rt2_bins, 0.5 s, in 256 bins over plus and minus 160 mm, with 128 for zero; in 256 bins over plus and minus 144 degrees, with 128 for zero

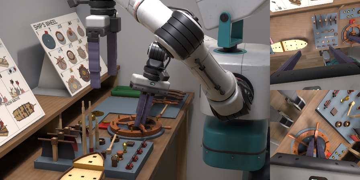R 370 -51 38, 22 13 -97, 84 48 26, 9. L 380 290 289, 0 0 -100, 0 -100 0, 128. Base. Camera 1 1392 584, 25 -93 -27, -97 -26 -1

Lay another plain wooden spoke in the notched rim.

0 127 127 120 128 128 128 255 128 128 128 128 128 128 0 128 128 128
